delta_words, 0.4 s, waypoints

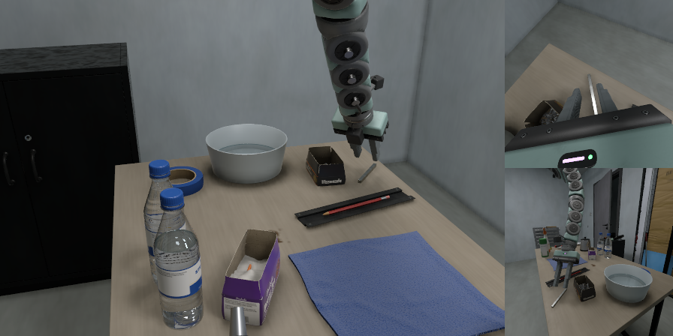R 269 458 1044, 31 81 50, 86 -1 -52, 34. Base. Camera 1284, 0 43 90, 100 1 0

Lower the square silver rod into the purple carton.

R right 11 down 43 away 9 cw 1 tipleft 1 B500500500
